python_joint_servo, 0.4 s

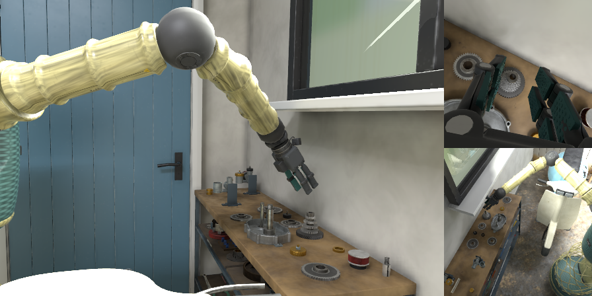R joints 120 52 40 88 75 40 61, 935 -503 178, 59 -15 -79, -25 -97 0, 44. Torso joints 735. Base. Camera -21 -1199 401, 65 76 -9, 76 -65 2
arm.servo_j([2.091, 0.902, 0.690, 1.540, 1.301, 0.703, 1.066])
arm.gripper.move(0.044)
torso.move(0.735)
base.move(0.000, 0.000, 0.000)

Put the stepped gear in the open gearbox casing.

arm.servo_j([1.974, 0.832, 0.699, 1.411, 1.296, 0.630, 1.101])
